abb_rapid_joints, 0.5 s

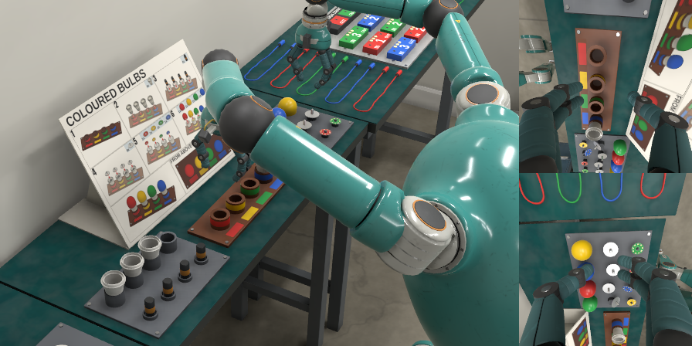R joints 111 88 -70 82 100 -96 -158, 557 -416 113, 1 0 -100, -100 1 -1, 34, tips 0 -26 145, 12 25 147, -12 25 147. L joints 146 42 -108 78 -56 78 56, 559 29 115, -1 0 -100, 100 -2 -1, 63, tips 0 41 145, 12 -40 147, -12 -40 147. Torso joints 350. Base. Camera -173 1337 1143, 36 -74 -57, -89 -45 2
T_ROB_R: MoveAbsJ [110.6,87.7,-69.7,82.4,99.9,-96.4,-157.6], vmax, fine, tool0;
T_ROB_R: g_MoveTo 33.9;
T_ROB_R: Set_thumb [0.0,-26.1,145.1];
T_ROB_R: Set_index [11.5,25.0,146.5];
T_ROB_R: Set_middle [-11.5,25.0,146.5];
T_ROB_L: MoveAbsJ [145.5,41.8,-107.6,77.9,-55.9,77.6,55.6], vmax, fine, tool0;
T_ROB_L: g_MoveTo 63.5;
T_ROB_L: Set_thumb [0.0,40.8,145.5];
T_ROB_L: Set_index [11.5,-39.9,146.6];
T_ROB_L: Set_middle [-11.5,-39.6,146.8];
Set_torso [350.2];
Set_base [0.0,0.0,0.0];

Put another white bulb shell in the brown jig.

T_ROB_R: MoveAbsJ [110.6,87.7,-69.8,82.4,99.9,-96.5,-157.6], vmax, fine, tool0;
T_ROB_R: g_MoveTo 34.5;
T_ROB_R: Set_thumb [0.0,-26.4,145.2];
T_ROB_R: Set_index [11.5,25.4,146.6];
T_ROB_R: Set_middle [-11.5,25.4,146.6];
T_ROB_L: MoveAbsJ [144.2,56.8,-111.2,82.5,-59.6,78.1,45.0], vmax, fine, tool0;
T_ROB_L: g_MoveTo 63.9;
T_ROB_L: Set_thumb [0.0,40.4,145.5];
T_ROB_L: Set_index [11.5,-40.2,146.6];
Set_base [-0.1,0.0,0.0];
